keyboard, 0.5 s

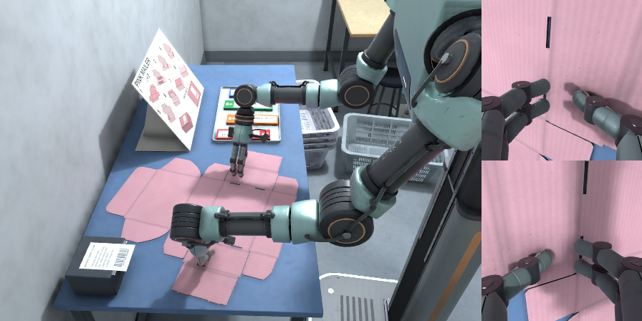R -25 851 950, -12 89 -44, -22 -45 -86, 22, tips 0 -19 145, 12 20 147, -12 20 147. L -100 850 654, 11 89 44, -22 45 -87, 23, tips 0 20 145, 12 -20 146, -12 -20 146. Base. Camera 877, -2 65 76, 100 2 0

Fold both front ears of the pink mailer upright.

R> d7 s1 q4 z9 thumb 0 -2 1 L> d28 s5 q4 z7 thumb 0 2 1
